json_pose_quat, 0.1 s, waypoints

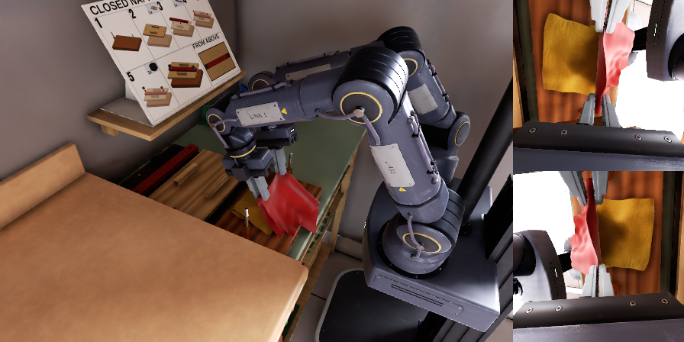R 422 119 127, -34 17 -93, 94 -2 -34, 3. L 424 232 128, -34 -8 -94, -94 2 34, 11. Base. Camera 161 797 680, 35 -71 -61, -89 -45 1
{"right": {"position": [0.422, 0.119, 0.127], "rotation": [0.181, -0.711, -0.676, 0.064], "gripper": 0.003}, "left": {"position": [0.424, 0.232, 0.128], "rotation": [0.154, 0.693, -0.698, -0.093], "gripper": 0.011}, "base": [0.000, 0.000, 0.000]}

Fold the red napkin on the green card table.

{"right": {"position": [0.429, 0.118, 0.124], "rotation": [0.186, -0.711, -0.675, 0.067], "gripper": 0.001}, "left": {"position": [0.432, 0.231, 0.124], "rotation": [0.158, 0.693, -0.697, -0.097], "gripper": 0.006}}
